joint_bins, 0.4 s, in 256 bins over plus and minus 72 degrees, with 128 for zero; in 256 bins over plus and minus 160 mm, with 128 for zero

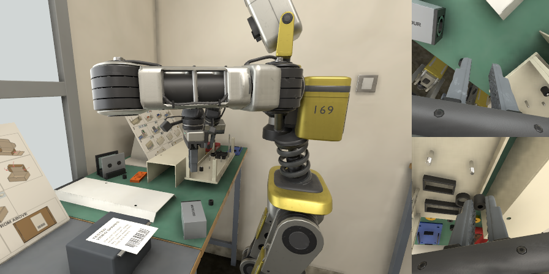R joints 100 42 -116 137 -109 92 -25, 320 -202 111, 20 -33 -92, 86 52 0, 15. L joints 89 37 -97 135 -96 85 128, 279 101 123, 0 0 -100, 50 -87 0, 24. Torso joints 463. Base. Camera 52 696 368, 29 -93 -23, -95 -30 2

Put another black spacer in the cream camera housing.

124 121 125 126 126 126 137 24 128 128 128 128 128 128 128 57 128 128 128 128
